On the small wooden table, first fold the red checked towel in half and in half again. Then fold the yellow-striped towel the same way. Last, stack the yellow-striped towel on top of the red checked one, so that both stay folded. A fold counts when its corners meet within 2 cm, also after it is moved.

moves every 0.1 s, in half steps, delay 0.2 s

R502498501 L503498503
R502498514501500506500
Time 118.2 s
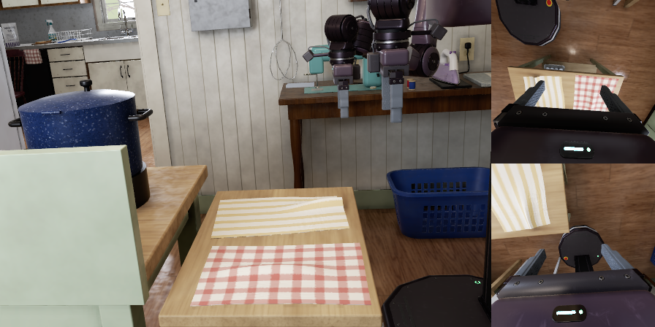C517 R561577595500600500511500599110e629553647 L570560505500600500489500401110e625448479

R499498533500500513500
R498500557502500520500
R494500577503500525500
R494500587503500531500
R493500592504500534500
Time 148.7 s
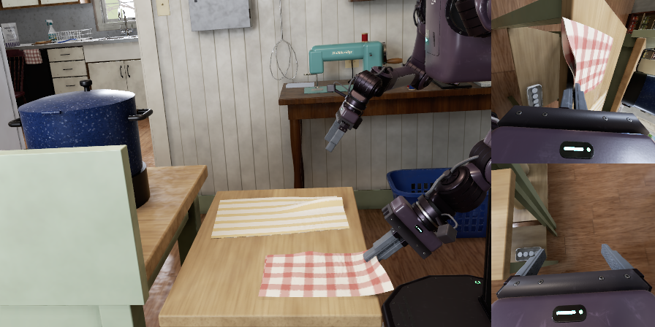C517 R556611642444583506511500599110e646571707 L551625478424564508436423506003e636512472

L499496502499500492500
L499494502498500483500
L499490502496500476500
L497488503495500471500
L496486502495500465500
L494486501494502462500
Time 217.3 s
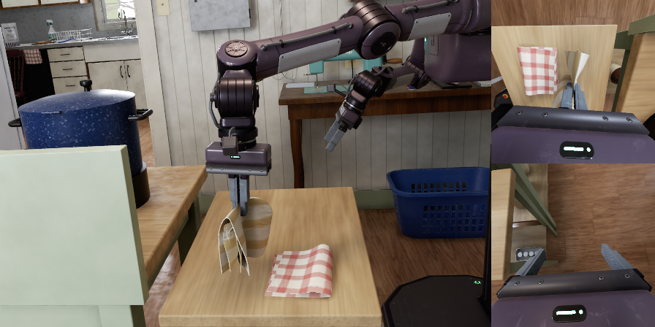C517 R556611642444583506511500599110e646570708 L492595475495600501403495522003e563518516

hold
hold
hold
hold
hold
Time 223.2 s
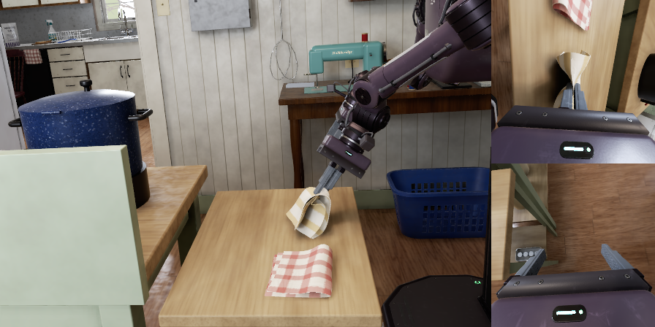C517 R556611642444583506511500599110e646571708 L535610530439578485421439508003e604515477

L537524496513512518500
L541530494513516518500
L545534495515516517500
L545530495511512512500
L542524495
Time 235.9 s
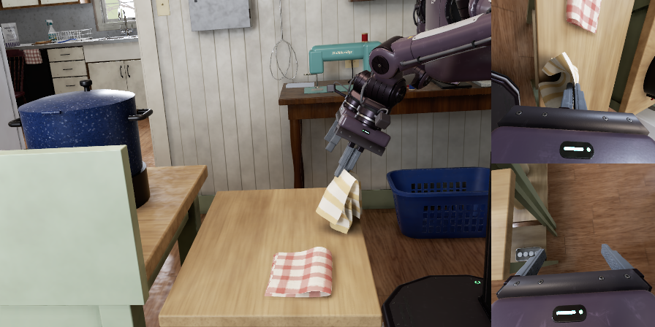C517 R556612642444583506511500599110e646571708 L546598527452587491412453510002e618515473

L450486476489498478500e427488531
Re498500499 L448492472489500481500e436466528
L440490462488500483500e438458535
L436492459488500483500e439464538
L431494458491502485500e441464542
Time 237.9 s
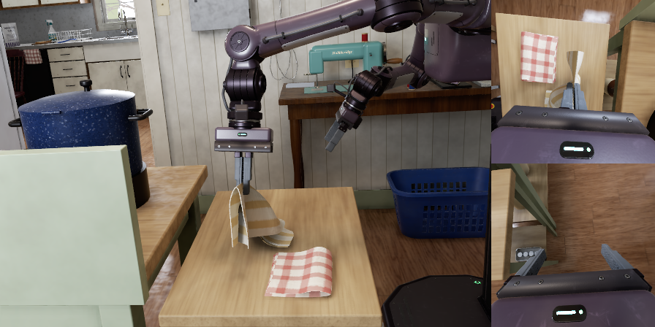C517 R556611642444583506511500599110e645570708 L493592494490595471401494515002e570506503

hold
hold
hold
hold
hold
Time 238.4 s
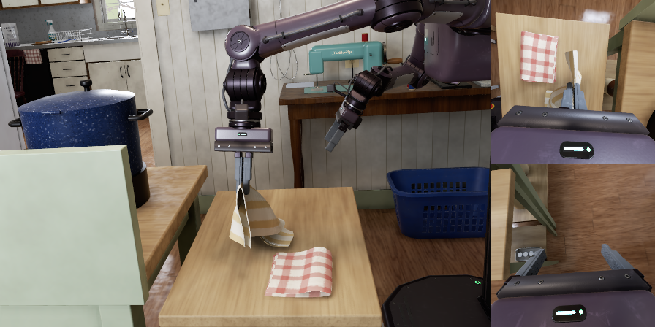C517 R556611642444583506511500599110e645570708 L493592494490595471401494515002e570506503

hold
hold
hold
hold
hold
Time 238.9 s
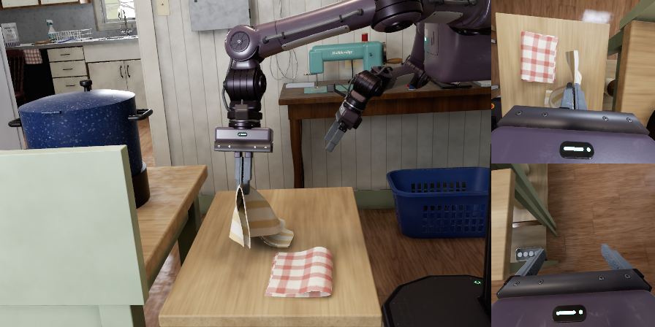C517 R556611642444583506511500599110e645570708 L493592494490595471401494515002e570506503

hold
hold
L507480511497508500500
L512460523493514499500
L519442533489520501500
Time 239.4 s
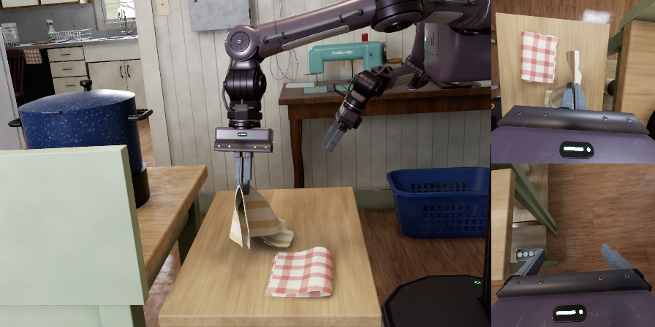C517 R556611642444583506511500599110e645570708 L493592494490595471401494515002e570506503

L523430542488526503500
L528424548486528504500e522450489
L532426553486528504500e521444496
L528442548488530506500
L526460538488530506500
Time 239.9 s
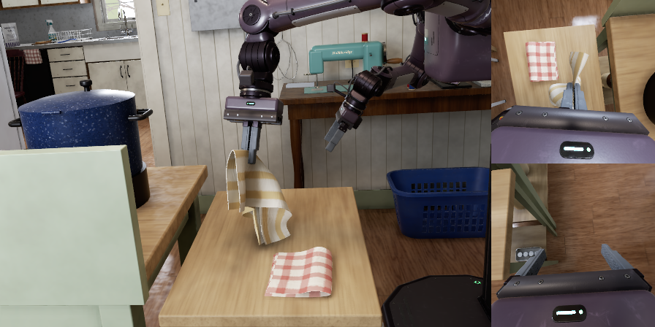C517 R556611642444583506511500599110e645570708 L498577504481592465407494536002e576497498

L521472532488530508500e521482486
L519478531488530511500e523478488
L522480530488530511500e524484486
L524480534488532511500e522492485
L524480534488532511500
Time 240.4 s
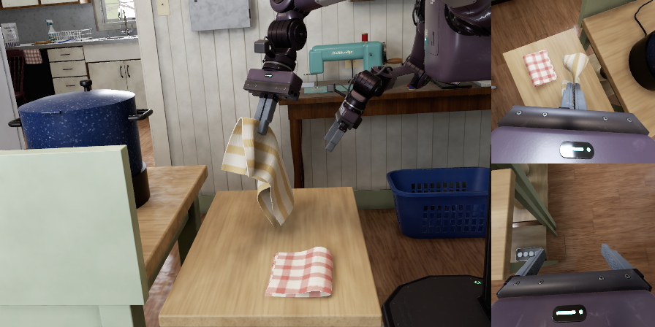C517 R556611642444583506511500599110e645570708 L504566514464585462421494561002e583489494

L524480534488530511500
L522482530488530511500
L519484528488530511500
L518488525487530510500
L515488522488530511500
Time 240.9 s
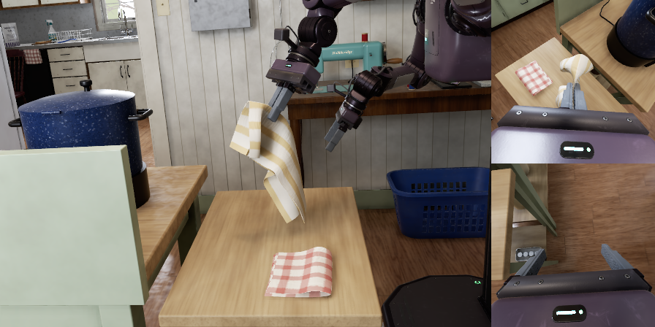C517 R556611642444583506511500599110e646570708 L510561523444576467443494582002e590489489

L515488522490532510500
L518488525491532511500
L522488533493532512500e539546467
L526486541497532513500e545556467
L526486544498532512500e549554470
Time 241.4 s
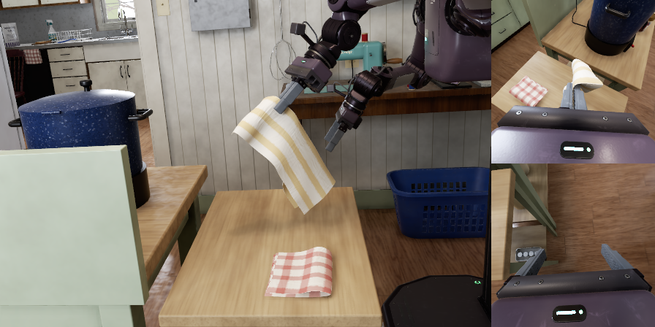C517 R556611642444583506511500599110e646570708 L514558530429567478470499595002e598495482

L526486544500532510500
L523490542500530510500
L521492537500526510500
L516494528501522508500
L511496519501516506500
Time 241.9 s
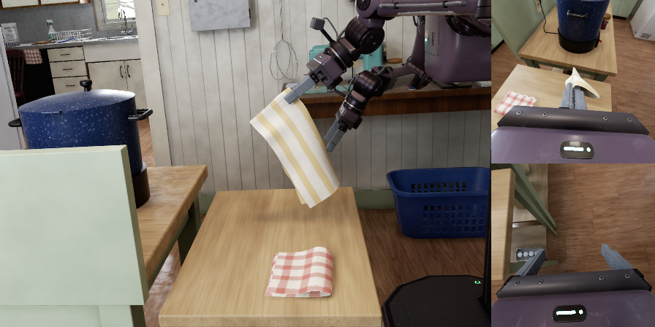C517 R556611642444583506511500599110e646571708 L520555541419558499499500600002e611508474

L508498509
hold
hold
L502498501
hold
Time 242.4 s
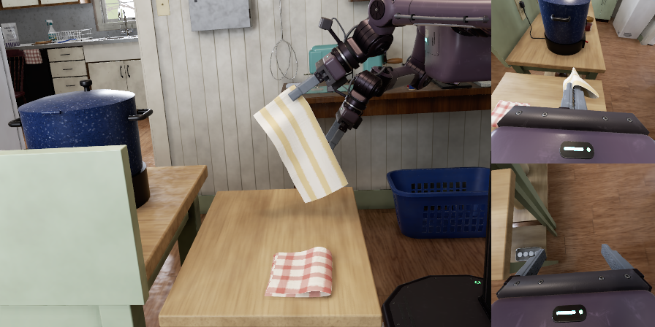C517 R556612642444583506511500599110e646571708 L523554545417555509511500599002e619515472

hold
hold
hold
hold
hold
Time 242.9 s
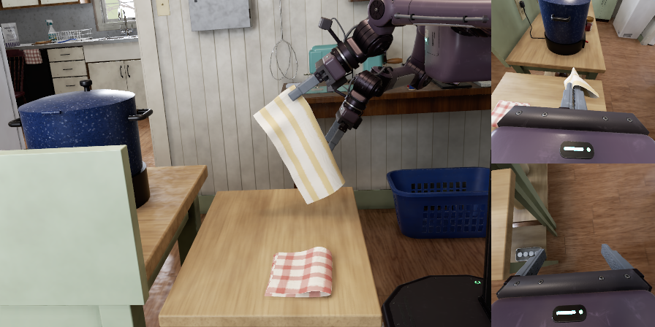C517 R556611642444583506511500599110e646571708 L523554545417555509510500599002e618514472

hold
hold
hold
hold
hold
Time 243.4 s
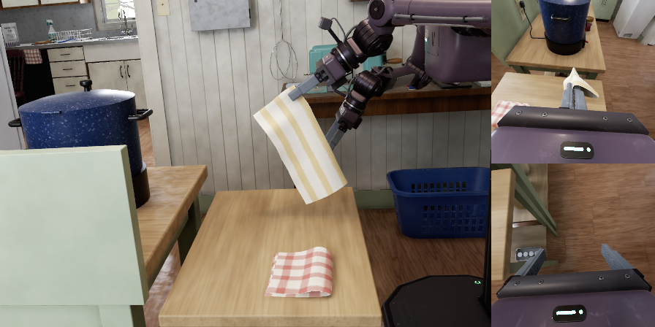C517 R556611642444583506511500599110e646571708 L523554545417555509510500599002e618514472

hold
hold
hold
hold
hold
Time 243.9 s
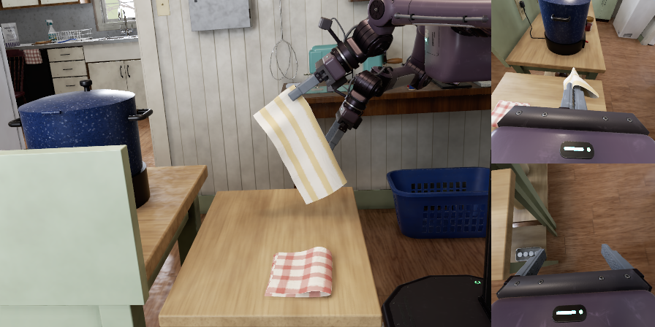C517 R556611642444583506511500599110e646571708 L523554545417555509510500599002e618514472

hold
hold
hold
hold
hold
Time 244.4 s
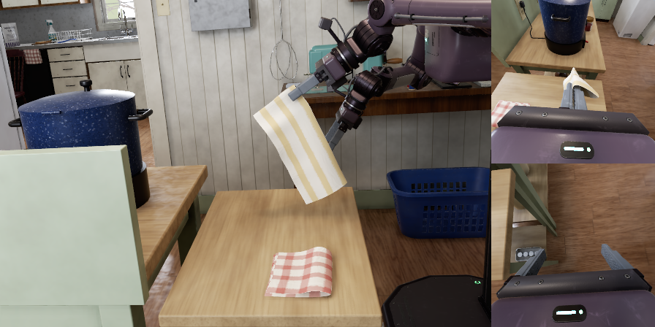C517 R556611642444583506511500599110e646571708 L523554545417555509510500599002e618514472

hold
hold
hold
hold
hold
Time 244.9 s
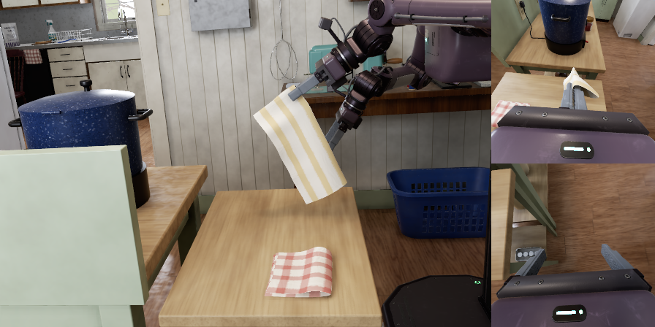C517 R556611642444583506511500599110e646571708 L523554545417555509510500599002e618514472

L503498503499502502500
L509498505499508502500
L517498508500514500500
L523498513502522501500
L526498513502526501500e561556500
L523498506499524502500e552582511
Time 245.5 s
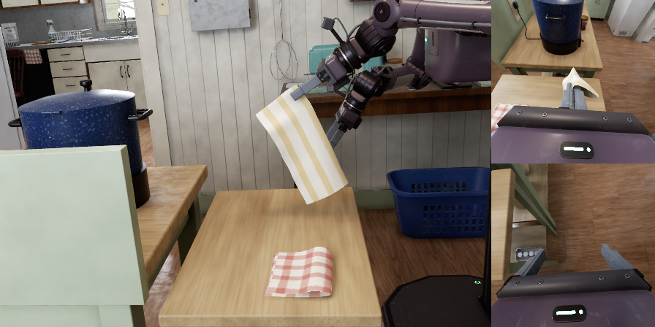C517 R556612642444583506511500599110e646571708 L525554546417554515518500598002e622518472

L520496511502522501500e530596524
L517498517502520501500e516582525
L517500517500520500500e515558520
L526498516500526500500e526530513
L530498517502530501500e533510506
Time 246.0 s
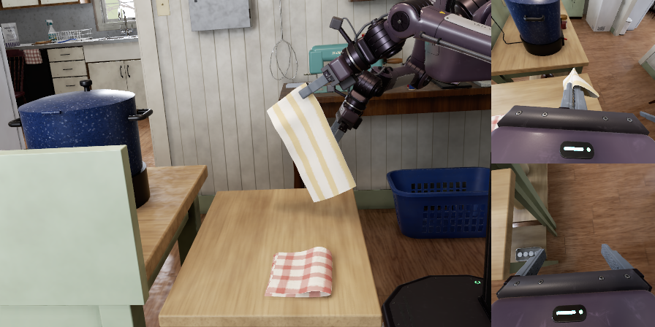C517 R556612642444583506511500599110e646571708 L530554549422553532538500592002e634539476

L530498517502532501500e530496501
L527498514502534501500e521490499
L526498513500534503500
L526498513500532503500
L526498513500532500500
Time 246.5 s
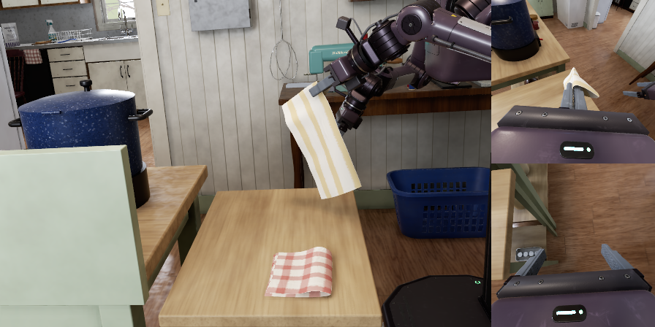C517 R556611642444583506511500599110e645570708 L537554553434552554564500577002e642542478

L527500514500534500500
L536500516502534501500e496498499
L547502518502534501500e503504503
L562504522502532501500e511506506
L569506522502530501500e518506507
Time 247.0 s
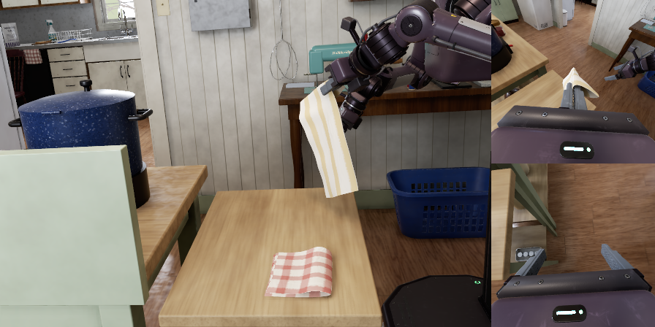C517 R556612642444583506511500599110e646571708 L545555557454551573584500554002e643541477

L562506519502526501500e516504505
L548504513500522500500e509500502
L534504509500516500500e503498500
L519504505501510498500e498496499
L503506503501504496500e491492495
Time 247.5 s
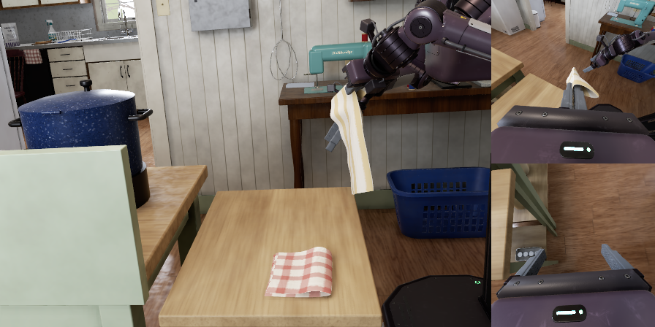C517 R557611642444583506511500599110e646570708 L560556561472550582595501532002e647543479

L488514498499500494500e482486491
L475524496502498491500e476478486
L464530494502496488500e468460479
L458536492501496486500e460444476
L453540491503494484500e448432476
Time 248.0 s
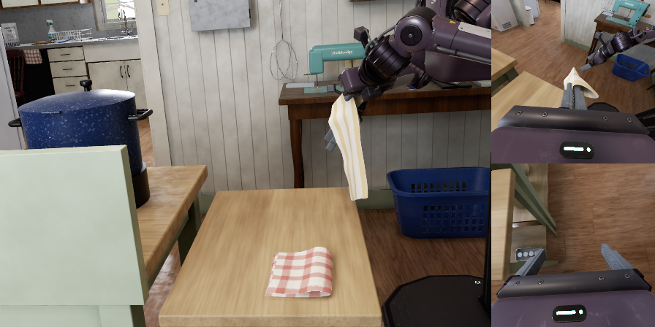C517 R556612642444583506511500599110e645570708 L557561561477550583595494530002e644540477

L453540491502494481500e441430481
L455540492502494481500e438436488
L455540492502492478500e433444495
L452540492503492477500
L452540492503492477500
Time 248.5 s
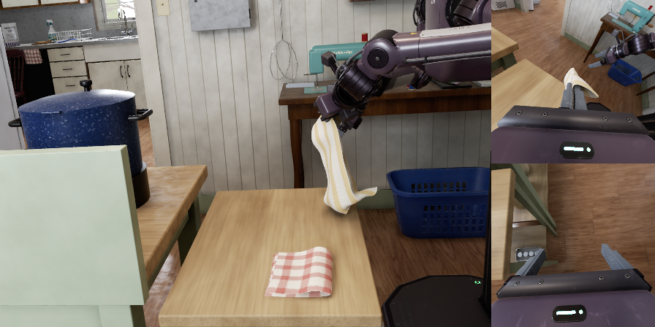C517 R556611642444583506511500599110e646570708 L544572558482552583591478534002e630523472

L452538492503492477500e425474514
L452538492503492474500e425488517
L454538494505492471500e427500521
L451536494505490471500
L451536494504490470500
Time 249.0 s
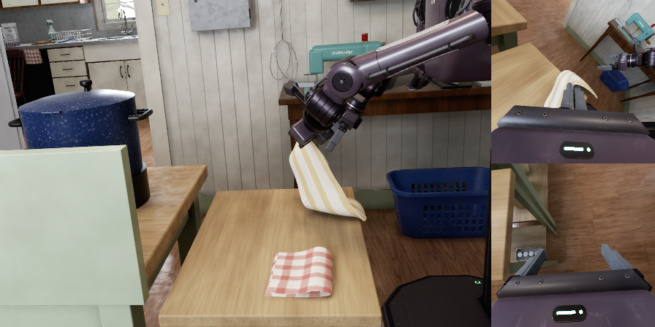C517 R556611642444583506511500599110e646571708 L530583556489553584581455539002e610514475

L449534493504490470500
L451534491504490470500
L451534491504490470500
L449534493504492470500
L449534493504492473500
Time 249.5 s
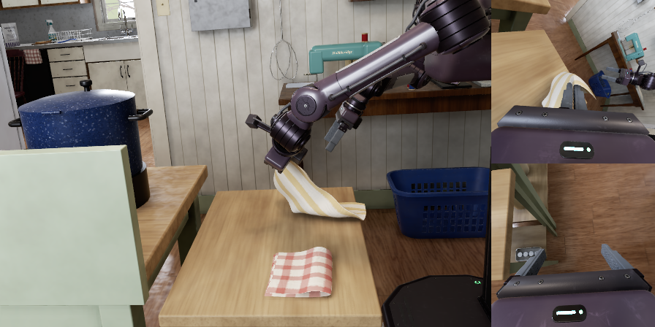C517 R556611642444583506511500599110e645570708 L516594553497551586560432542002e591516483

L449530493504490473500
L455528492503492474500
L463522496502494478500
L471516497501494483500
L481510498502494488500
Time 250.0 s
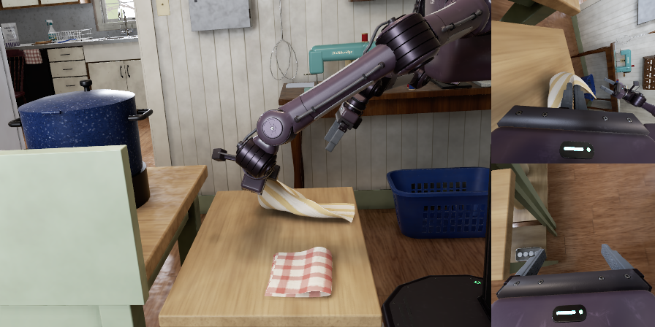C517 R556611642444583506511500599110e645570708 L502603551504547588537417542002e576525497

L493504499
hold
hold
hold
hold
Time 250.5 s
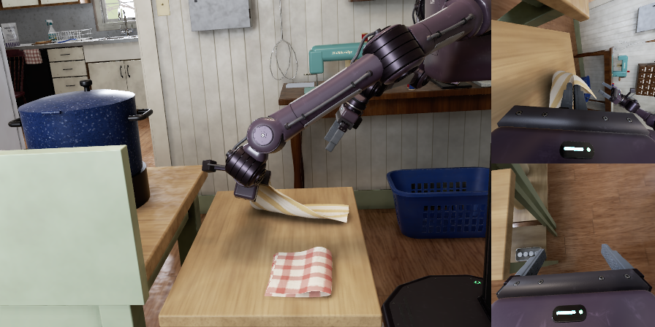C517 R556611642444583506511500599110e645570708 L498605551505546589529414543002e571530505

hold
L497502495498496496500
L492508488495490491500
L487514482492484488500
L482516478490480484500
L480520474488476483500
L480524474488476483500
